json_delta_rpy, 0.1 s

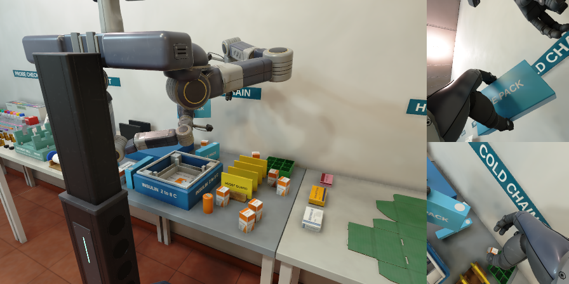R 559 -113 361, -16 -4 -99, 92 35 -17, 48, tips 15 15 124, 24 79 126, 6 79 125, -10 40 66, -21 39 59. L 491 55 303, 83 50 -26, -22 -13 -97, 85, tips 16 4 125, 23 -97 126, 6 -95 126, -10 -43 56, -22 -42 51. Base. Camera -495 -605 589, 82 44 -36, 48 -88 0

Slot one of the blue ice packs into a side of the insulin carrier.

{"right": {"position": {"x": -2.7, "y": 22.8, "z": 3.5}, "rotation": {"roll": -0.1, "pitch": 0.6, "yaw": 1.8}, "grip": 0.51}, "left": {"grip": 0.73}}
